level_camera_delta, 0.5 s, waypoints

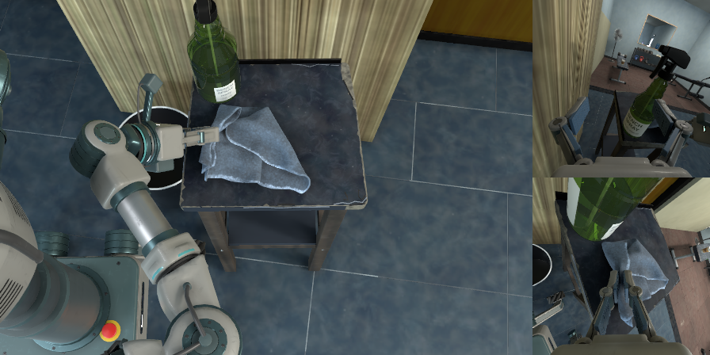R -110 901 391, 64 66 39, 77 -56 -31, 7. L -189 759 637, 98 7 -18, -15 -27 -95, 96. Camera 1717, -1 95 33, 100 1 0

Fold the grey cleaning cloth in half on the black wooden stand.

R489499499499500501520 L500500500500500500500
